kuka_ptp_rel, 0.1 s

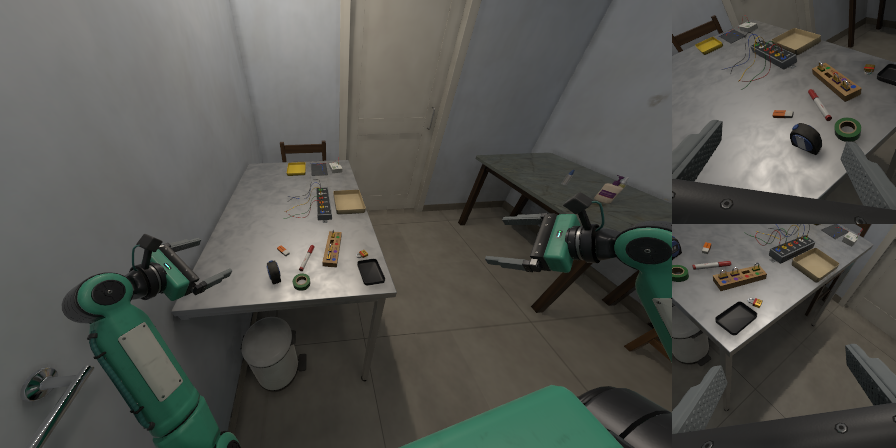R joints -28 49 61 130 87 -75 139, 415 -506 312, 79 28 -55, 54 -75 39, 110. L joints 22 -10 15 124 36 -97 120, 601 173 253, 70 -59 -41, -72 -59 -37, 110. Torso joints 721. Head -15 38. Camera 137 -25 666, 76 -21 -61, -27 -96 0

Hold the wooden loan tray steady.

R: PTP_REL {A1 0.03, A2 0.07, A3 -0.14, A4 -0.07, A5 -0.04, A6 0.05, A7 0.06}
L: PTP_REL {A1 0.10, A2 0.06, A3 -0.03, A4 -0.08, A5 -0.05, A6 -0.07, A7 0.06}
